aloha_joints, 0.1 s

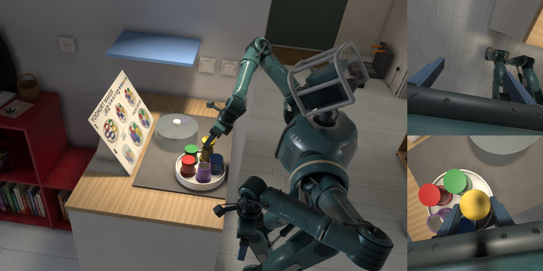R joints 131 25 -119 121 -87 70 -75, 423 -93 158, 40 -10 -91, -26 -97 -1, 54. L joints 37 112 -25 129 112 -90 28, 273 396 177, 0 0 -100, 0 -100 0, 110. Torso joints 396. Base. Camera 369 1082 1065, 6 -80 -60, -99 -12 7
[0.647, 1.952, -0.429, 2.257, 1.963, -1.568, 0.487, 1.00, 2.283, 0.429, -2.076, 2.106, -1.510, 1.214, -1.309, 0.49, 0.396, 0.000, 0.000, 0.000]

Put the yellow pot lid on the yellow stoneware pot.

[0.647, 1.953, -0.429, 2.258, 1.963, -1.568, 0.488, 1.00, 2.284, 0.427, -2.076, 2.105, -1.511, 1.215, -1.301, 0.39, 0.396, 0.000, 0.000, 0.000]
